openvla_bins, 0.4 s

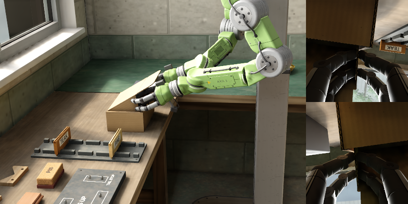R -25 -64 1986, -89 32 33, -26 25 -93, 0, tips 18 -9 146, 18 5 146, -18 7 147, -18 -7 147. L -62 5 1805, -89 34 30, -13 45 -88, 0, tips 18 7 146, 18 -7 146, -18 -8 146, -18 7 146. Base. Camera 745, -5 -94 -35

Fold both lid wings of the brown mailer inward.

128 128 128 128 128 128 10 128 122 130 128 135 130 128 136 130 128 121 130 128 128 128 128 128 128 10 128 135 130 128 121 130 128 121 130 128 135 130 128 128 128
